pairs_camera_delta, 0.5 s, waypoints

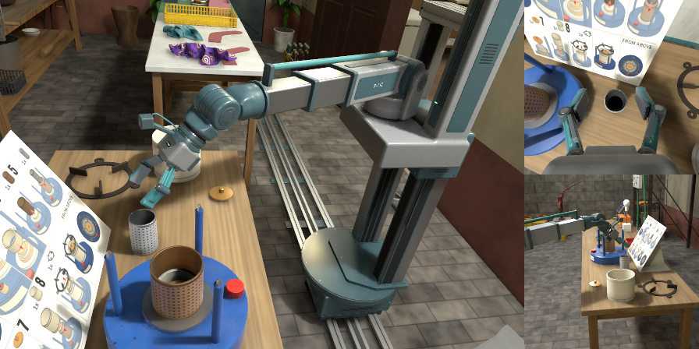R -244 32 766, -68 73 5, -50 -52 69, 76. Camera 637, 10 -83 -55

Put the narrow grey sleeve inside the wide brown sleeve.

position x=-10 y=+52 z=+41 rotation rx=+0.5 ry=-0.1 rz=-0.5
